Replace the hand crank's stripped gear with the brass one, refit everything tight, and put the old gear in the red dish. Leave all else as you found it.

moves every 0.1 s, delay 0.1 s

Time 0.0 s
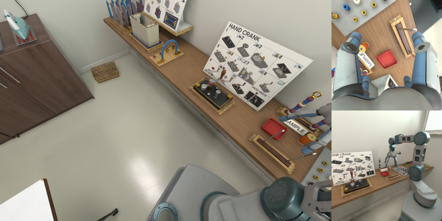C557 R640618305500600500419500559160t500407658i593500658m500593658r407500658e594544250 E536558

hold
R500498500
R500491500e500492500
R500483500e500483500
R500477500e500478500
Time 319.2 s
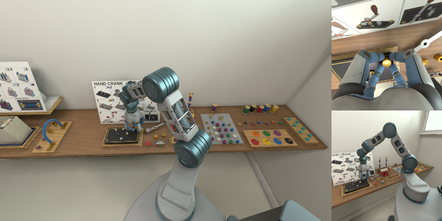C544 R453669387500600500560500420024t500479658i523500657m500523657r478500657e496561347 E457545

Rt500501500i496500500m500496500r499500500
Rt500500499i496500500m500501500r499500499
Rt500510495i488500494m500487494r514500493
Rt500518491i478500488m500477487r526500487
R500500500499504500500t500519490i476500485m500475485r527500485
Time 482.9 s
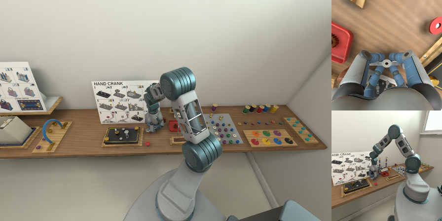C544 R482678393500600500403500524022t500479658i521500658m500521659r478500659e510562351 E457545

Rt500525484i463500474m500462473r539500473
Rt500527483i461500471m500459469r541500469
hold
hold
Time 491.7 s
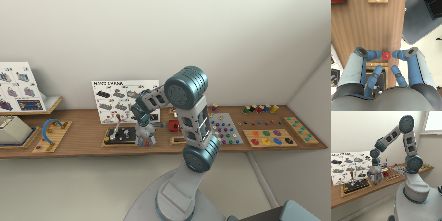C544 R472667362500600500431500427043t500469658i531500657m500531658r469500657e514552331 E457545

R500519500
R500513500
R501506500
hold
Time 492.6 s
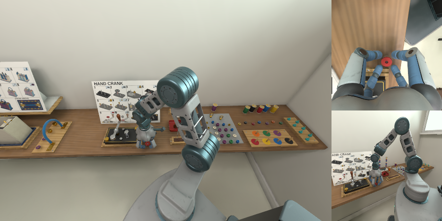C544 R472676362500600500431500427038t500472658i529500657m500529658r471500657e509554334 E457545

Rt500505500i495500500m500495500r504500500
Rt500505500m500495500r504500500
Rt500505500i495500500m500495500r504500500
Rt500505500i495500500m500495500r504500500
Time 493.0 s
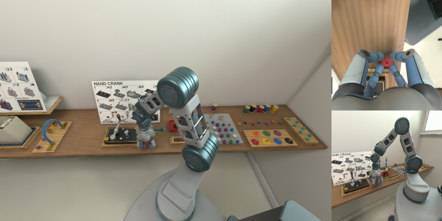C544 R472676362500600500431500427026t500478658i524500657m500524658r476500657e509554334 E457545

Rt500500499i495500500m500499499r504500500
Ri501500500m500500499r502500500
Rt500506497i493500496m500491496r506500497
Rt500512496i486500493m500484493r513500494
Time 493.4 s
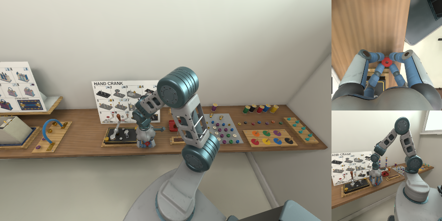C544 R472676362500600500431500427026t500478657i522500658m500523658r478500658e509554334 E457545

Rt500512495i484500492m500482492r515500492
Rt500509497i487500495m500485494r512500495
hold
Rr511500495
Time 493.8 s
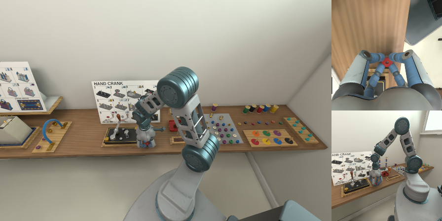C544 R472676362500600500431500427022t500480657i521500657m500522658r479500657e509554334 E457545

Rt500509496i488500494
hold
R500499500
R499490500
R499480500
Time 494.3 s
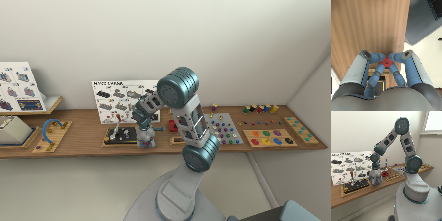C544 R472676362500600500431500427022t500480658i521500657m500522658r479500657e509554334 E457545

R495472501
R489467503t500510495i486500493m500484492r514500493
R479467506t500511494i484500492m500482491r515500492
R471469509t500512494i482500491m500480490r517500491
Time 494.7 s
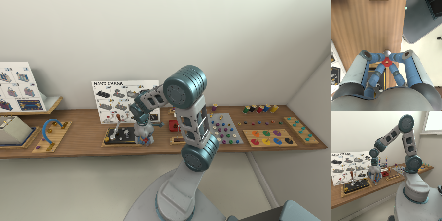C544 R470664362499600500431500428022t500480657i521500657m500522658r479500657e514551330 E457545

R463474511499501499500
R457479512
R453484513e470510514
R452487514501501500500t500510496i485500493m500483492r514500494
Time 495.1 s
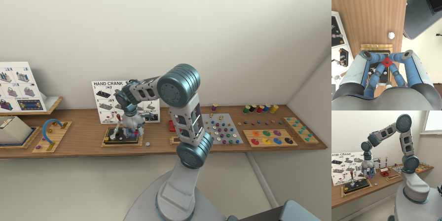C544 R458654366500600500430500428022t500481657i521500657m500522658r479500657e507551333 E457545

R454491513t500511495i483500491m500481490r516500492
R455494513t500510495i485500492m500483491r514500493
R461496511t500509496i487500494m500485493r512500494
R468497509m500486494
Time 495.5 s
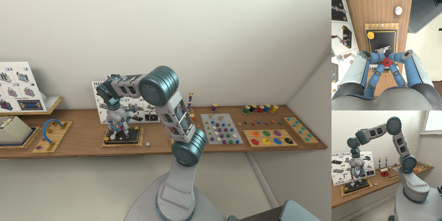C544 R436648373501600500430500429022t500480657i520500657m500522658r479500657e493556339 E457545

R476498507500501501500m500485493
R484500505t500510496i486500493m500484492r513500493
R492500502
hold
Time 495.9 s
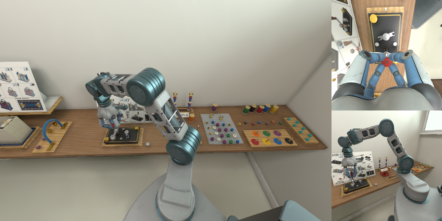C544 R425647376500600500429500429022t500480657i521500657m500522658r479500657e484559342 E457545

Rt500509496i488500494m500486494r511500495
hold
hold
hold
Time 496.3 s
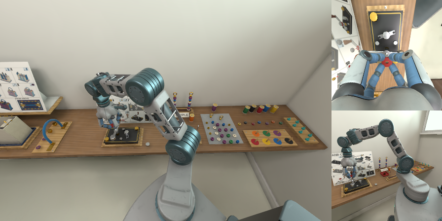C544 R424648376500600500429500430022t500480657i521500657m500522658r479500656e484560342 E457545

hold
R501510501
R501520502
R500522501
R500517500
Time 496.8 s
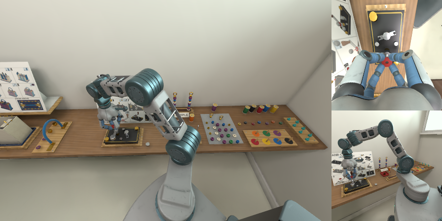C544 R424652376500600500429500429022t500480657i521500657m500522658r479500657e483561343 E457545

R500512500
R501508500
R501504500
Ri486500494m500484493r512500494
